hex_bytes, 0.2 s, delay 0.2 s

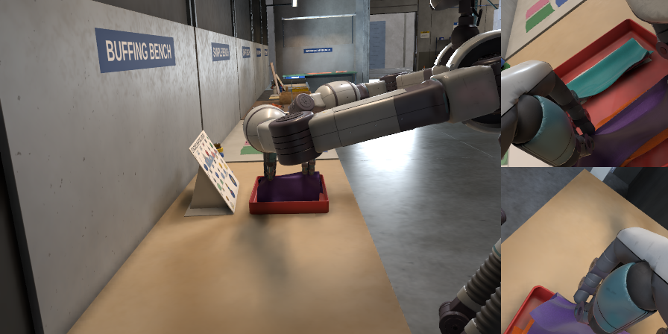R 198 427 1625, 0 100 0, -9 0 -100, 0, tips 22 51 151, 30 69 154, 6 67 153. L 52 446 1638, -1 100 0, -10 0 -100, 0, tips 21 -52 152, 30 -70 154, 6 -67 152. Base. Camera 586, -1 24 97, 100 5 0

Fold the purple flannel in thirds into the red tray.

7FA79F784802814800FFF8008008008008008008008008007FE79E783800800800FFF800800800800800800800800800800800800
